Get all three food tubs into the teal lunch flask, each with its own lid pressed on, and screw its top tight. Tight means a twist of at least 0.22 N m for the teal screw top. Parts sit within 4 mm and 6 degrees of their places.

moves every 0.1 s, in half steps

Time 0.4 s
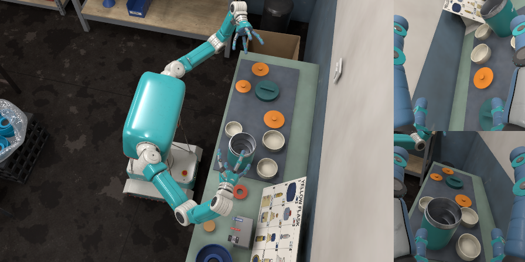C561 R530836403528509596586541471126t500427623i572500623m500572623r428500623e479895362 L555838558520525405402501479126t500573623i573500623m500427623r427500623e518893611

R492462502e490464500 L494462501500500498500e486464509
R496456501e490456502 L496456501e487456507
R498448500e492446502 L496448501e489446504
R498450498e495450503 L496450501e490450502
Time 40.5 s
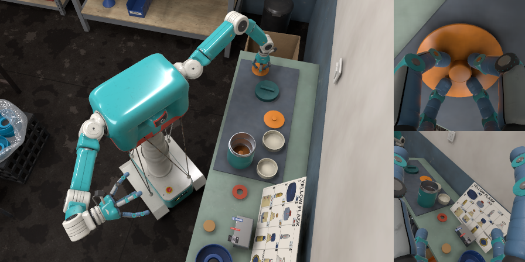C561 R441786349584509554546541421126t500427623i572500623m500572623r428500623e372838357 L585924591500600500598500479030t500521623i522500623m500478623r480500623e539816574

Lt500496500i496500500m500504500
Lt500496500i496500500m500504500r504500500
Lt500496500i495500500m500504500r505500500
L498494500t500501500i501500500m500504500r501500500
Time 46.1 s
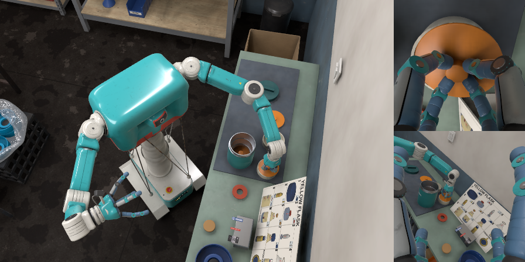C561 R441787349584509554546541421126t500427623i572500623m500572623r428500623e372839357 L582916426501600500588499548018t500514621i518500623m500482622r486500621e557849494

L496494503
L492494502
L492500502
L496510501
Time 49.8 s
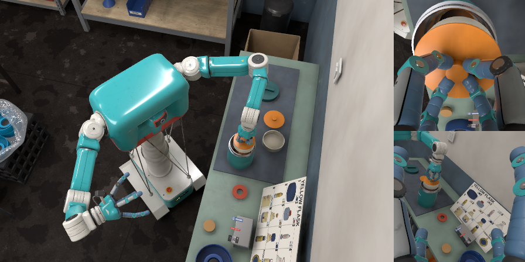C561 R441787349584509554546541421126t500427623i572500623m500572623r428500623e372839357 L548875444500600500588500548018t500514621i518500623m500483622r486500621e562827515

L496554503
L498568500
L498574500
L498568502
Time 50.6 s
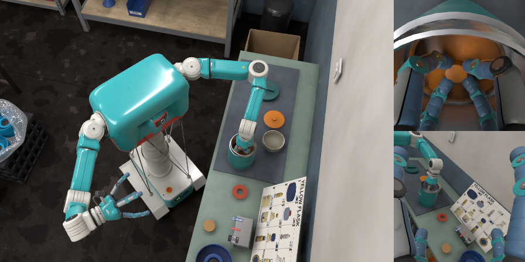C561 R441787349584509554546541421126t500427623i572500623m500572623r428500623e372839357 L548900444500600500588500548018t500514621i519500623m500482622r487500621e563838515

hold
L498502502
hold
hold
L500498502
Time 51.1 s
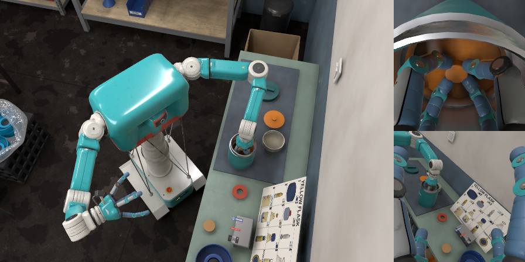C561 R441787349584509554546541421126t500427623i572500623m500572623r428500623e372839357 L548901444500600499588500548018t500514621i518500622m500482622r486500621e563838515

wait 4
Lt500480487i468500478m500531479
hold
hold
Lt500486492i476500487m500523487r522500487
Lt500496498i492500497m500508497r507500497
Lt500501500i501500500m500499500r499500500
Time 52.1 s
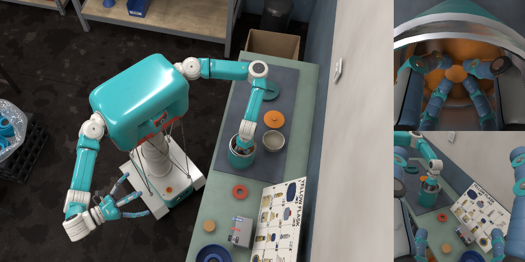C561 R441787349584509554546541421126t500427623i572500623m500572623r428500623e372839357 L548901444500600500588500548019t500515621i519500623m500482623r486500622e563838515

Lt500502500i502500500m500498500r498500500
Lt500502500i502500500m500498500
hold
Lr500500499
hold
L498490500i502500500r500500499
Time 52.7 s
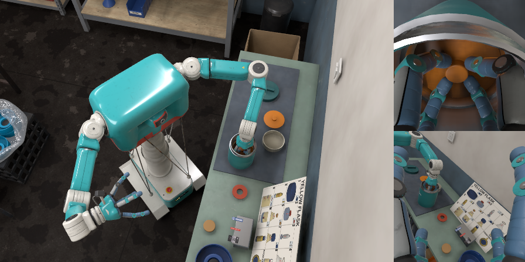C561 R441787349584509554546541421126t500427623i572500623m500572623r428500623e372839357 L548901444500600500588500548025t500517622i521500623m500479623r483500621e563839515

L496470503
L496444503i501500500
L498420502t500501500i499500500r498500501
L503408505t500503500i499500500r496500501
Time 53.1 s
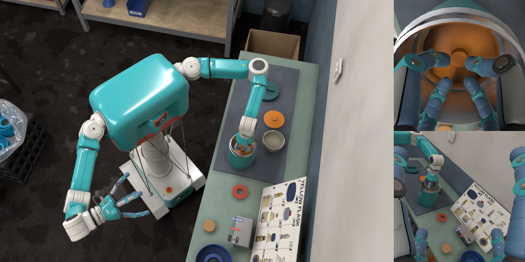C561 R441787349584509554546541421126t500427623i572500623m500572623r428500623e372839357 L548890444500600499588500548025t500518622i522500623m500479623r483500621e563834515

L514418520t500504501m500499500r496500502
L530440537i500500501r496500501
L548464558t500502501
L562484575
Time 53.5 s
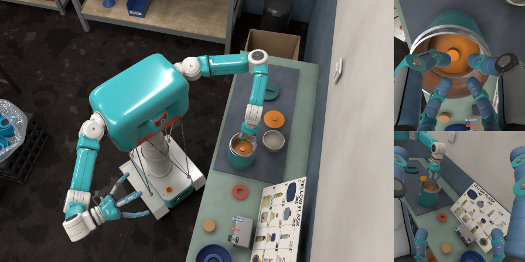C561 R441787349584509554546541421126t500427623i572500623m500572623r428500623e372839357 L554877452500600499588500548030t500521623i522500623m500478623r479500623e563827524

L565504581
L565518579
L564530577
L562538575
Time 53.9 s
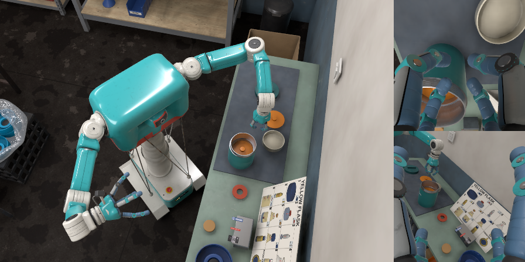C561 R441787349584509554546541421126t500427623i572500623m500572623r428500623e372839357 L569881469500600500588500548030t500522623i522500624m500478623r478500623e560826541

L560544574
L559548570
L556554566
L556558564
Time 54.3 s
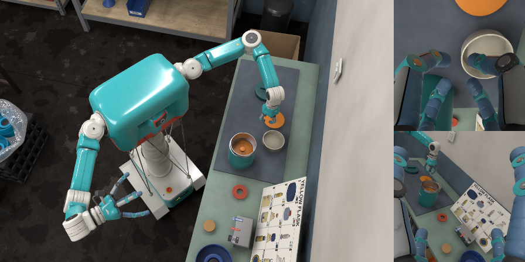C561 R441787349584509554546541421126t500427623i572500623m500572623r428500623e372839357 L582893484500600500588500547030t500522623i522500624m500478623r478500623e557826551

L553562563
L549568560
L546572556
L539572549e504516497
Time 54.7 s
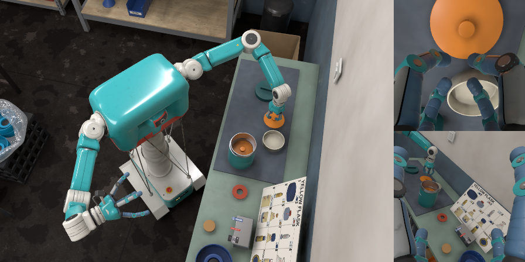C561 R441787349584509554546541421126t500427623i572500623m500572623r428500623e372839357 L594908498500600500588500547030t500522623i522500624m500478623r478500623e556829554

L527560533e505516493
L516542517e505516493
L506520509e502514500
Le500502500
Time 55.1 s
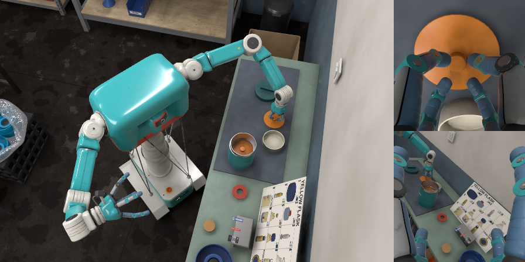C561 R441786349584510554546541421126t500427623i572500623m500572623r428500623e372838357 L598919503500600500588500547030t500522623i522500624m500478623r478500623e557833553

hold
L498496498
L498500500t500505500i505500499m500495500r495500500
L496512499
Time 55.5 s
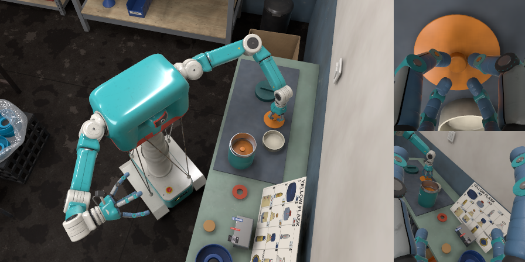C561 R441787349584509554546541421126t500427623i572500623m500572623r428500623e372839357 L598919503500600500588500547032t500523623i522500623m500477623r477500623e557832553

L496522499
L496520499i502500500
L498512500
hold
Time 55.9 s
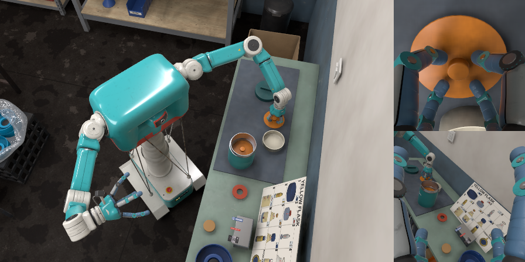C561 R441787349584509554546541421126t500427623i572500623m500572623r428500623e372839357 L597924502500600500588500547040t500527623i526500623m500473623r473500623e557835552

hold
L500498502
Lt500496500i496500500m500504500r504500500
hold
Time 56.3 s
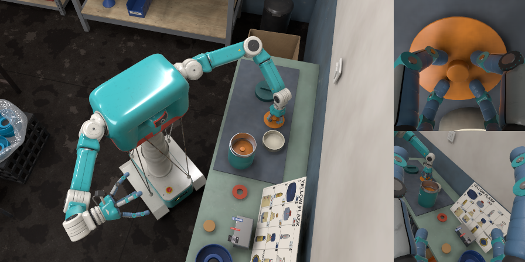C561 R441787349584509554546541421126t500427623i572500623m500572623r428500623e372839357 L597924502500600500588500547036t500525623i525500623m500475623r475500623e557835552

L498496500t500496500i496500500m500504500
Lt500496500i496500500m500504500r504500500
Lt500496500i496500500m500504500r504500500
Lt500496500i496500500m500504500r504500500
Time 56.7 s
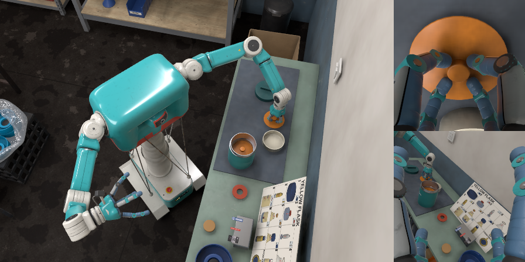C561 R441787349584509554546541421126t500427623i572500623m500572623r428500623e372839357 L597924502500600500588500547026t500519623i520500623m500480623r480500623e557835552

Lt500496500i496500500m500504500r504500500
Lt500496500i496500500m500505500r504500500
Li495500500m500505500r504500500
Lt500501500i501500500m500499500r502500500
L500488500t500490495i486500493m500514493r513500494
L500472500t500481489i474500483m500526483r525500484
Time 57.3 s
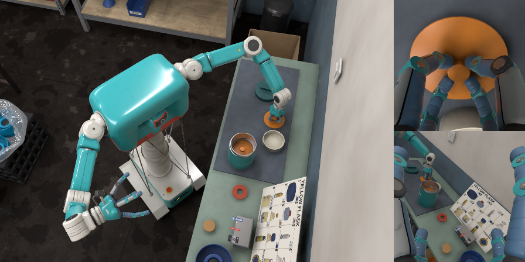C561 R441787349584509554546541421126t500427623i572500623m500572623r428500623e372839357 L597923502500600500588500547021t500517623i518500623m500482623r483500623e557835552

L499452494t500476485i467500476m500533476r532500477
L497436484i468500477m500532477r531500478
L494438462i469500478r530500479
L492450438t500478486m500531478
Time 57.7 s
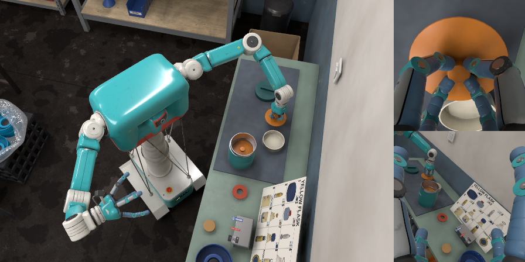C561 R441786349584509554546541421126t500427623i572500623m500572623r428500623e372839357 L597912498500600500588500547018t500515622i516500622m500483622r484500622e557831552

L490466420
L488482411
L488496409
L488506413
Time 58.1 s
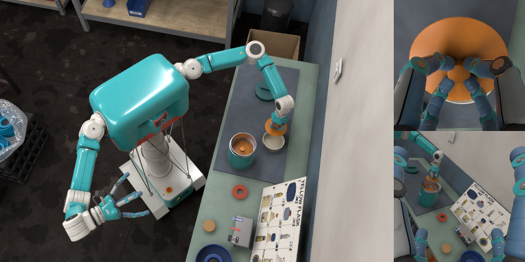C561 R441787349584509554546541421126t500427623i572500623m500572623r428500623e372839357 L594908479500600500588500547018t500515622i516500622m500483622r484500622e561835540

L490512431
L494516450
L497512474
hold
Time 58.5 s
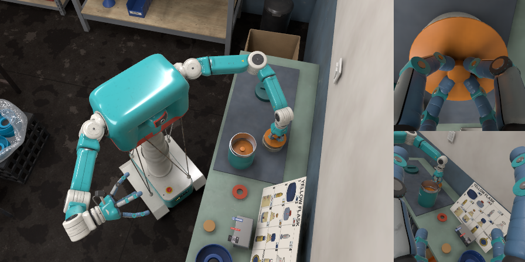C561 R441787349584510554546541421126t500427623i572500623m500572623r428500623e372839357 L593912467500600500588500547018t500515622i516500622m500483622r484500622e563840530

L498496500
hold
hold
L496500503
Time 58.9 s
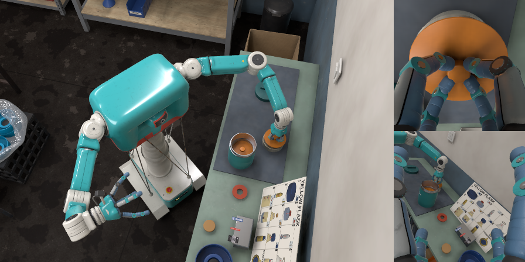C561 R441787349584509554546541421126t500427623i572500623m500572623r428500623e372839357 L593912467500600500588500547018t500515622i516500622m500483622r484500622e563840530

L492506502
L492510502
L496514501
L498516500
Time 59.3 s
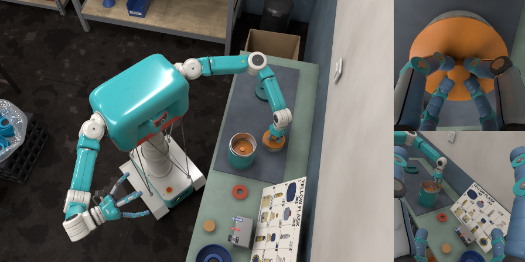C561 R441787349584509554546541421126t500427623i572500623m500572623r428500623e372839357 L592915467500600500588500547018t500515622i516500622m500483622r484500622e563841530

L498516502
L498516502
L498518502
L498520502
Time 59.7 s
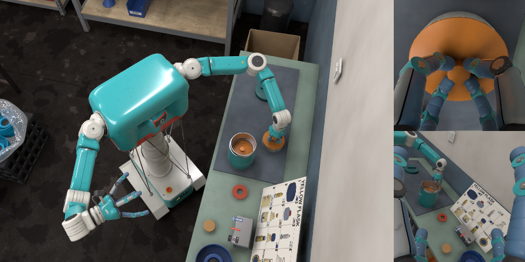C561 R440786349584509554546541421126t500427623i572500623m500572623r428500623e372839357 L592917467501600500588500548018t500515622i516500622m500483622r484500622e563842530

hold
hold
L498504502
L498490502
L498470502
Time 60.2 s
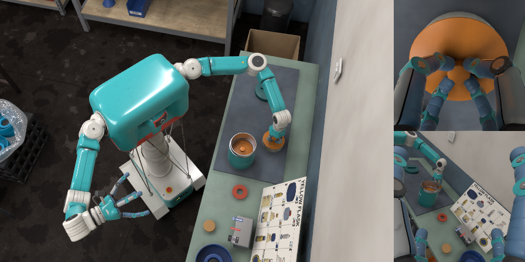C561 R441787349584509554546541421126t500427623i572500623m500572623r428500623e372839357 L592917467500600500588500547018t500515622i516500622m500483622r484500622e563842530

L498446500
L496422501
L496406499
L491398498
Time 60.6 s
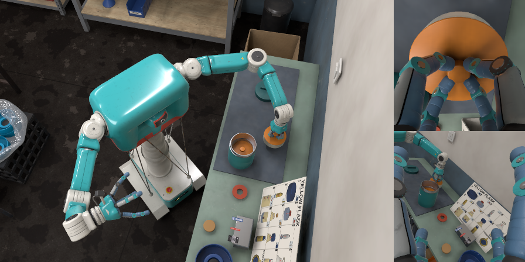C561 R441786349584509554546541421126t500427623i572500623m500572623r428500623e372839357 L591902467500600500588500547018t500515622i516500622m500483622r484500622e563836532

L485396495500502500500
L476398493
L469402486
L455412480
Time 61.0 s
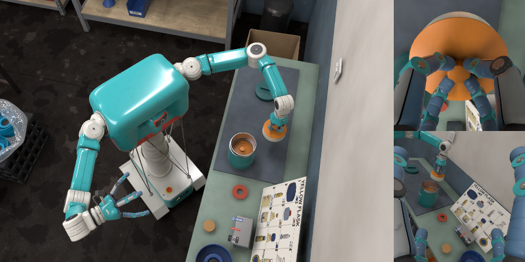C561 R441786349584509554546541421126t500427623i572500623m500572623r428500623e372839357 L587880464500600500588500547018t500515622i516500622m500483622r484500622e562828533

L442422473e497468486
L428440468
L419458461
L414478456500502502500
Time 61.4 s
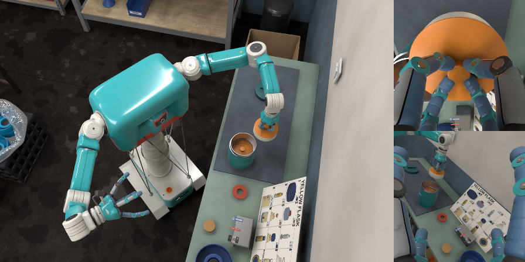C561 R441786349584509554546541421126t500427623i572500623m500572623r428500623e372839357 L572867457500600500588500547018t500515622i516500622m500483622r484500622e562822528

L411490455
L412504457
L417512462
L437518472
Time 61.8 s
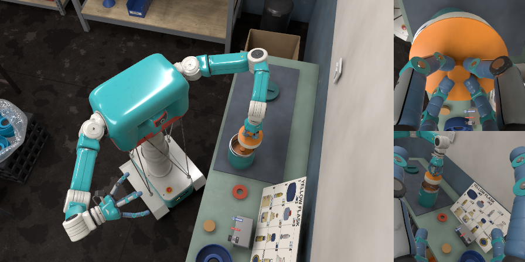C561 R441787349584509554546541421126t500427623i572500623m500572623r428500623e372839357 L553868447500600500589500546018t500515622i516500622m500483622r484500622e562823519

L458518482
L478510492
hold
hold
hold
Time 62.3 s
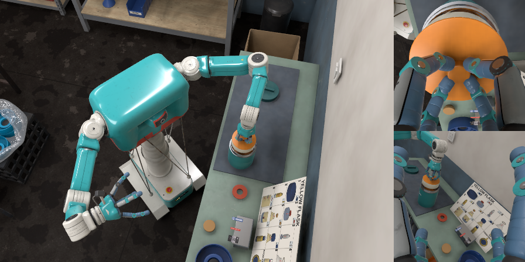C561 R441787349584509554546541421126t500427623i572500623m500572623r428500623e372839357 L547871445500600500589501546018t500515622i516500622m500483622r484500622e562825515

L500506500
L500516502
L500526502
L500534502
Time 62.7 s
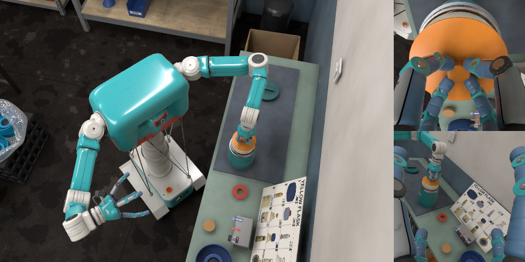C561 R441787349584509554546541421126t500427623i572500623m500572623r428500623e372839357 L547875445499600500589501546018t500515622i516500622m500483622r484500622e562826516

L498540500
L498538500
L498532502
L500524502
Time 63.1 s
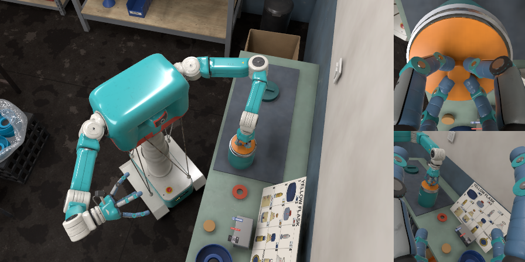C561 R441787349584509554546541421126t500427623i572500623m500572623r428500623e372839357 L547884444499600500589501546018t500515622i516500622m500483622r484500622e563831516

L498518502
L498514500
L498506500
L500500502
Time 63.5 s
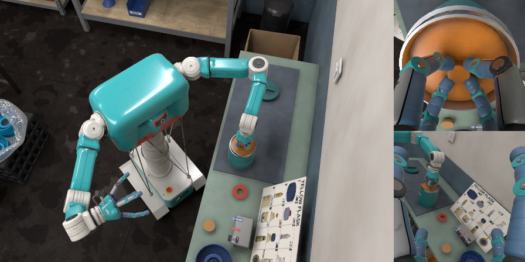C561 R441786349584509554546541421126t500427623i572500623m500572623r428500623e372839357 L547888444500600500589501546018t500515622i516500622m500483622r484500622e563832515

hold
hold
L500498500
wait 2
L498498502
Lt500486493i480500489m500521489r520500489
Lt500498499i496500499m500504499r504500499
Lt500501500i501500500m500499500r499500500
Lt500502500i502500500m500498500r498500500
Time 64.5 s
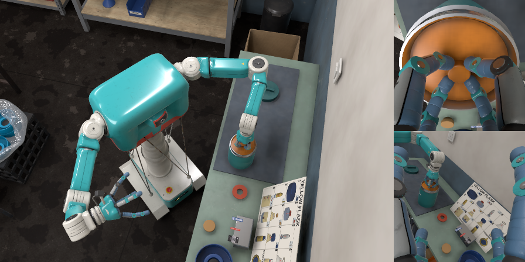C561 R441787349584509554546541421126t500427623i572500623m500572623r428500623e372839357 L547888444500600499589501546022t500517623i518500623m500481623r482500623e563832515

Lt500503499i503500499m500497499r497500499
Lt500507500i506500500m500494500r494500500
Lt500512500i510500500m500489500r489500500
Lt500512501i509500501m500488501r488500501
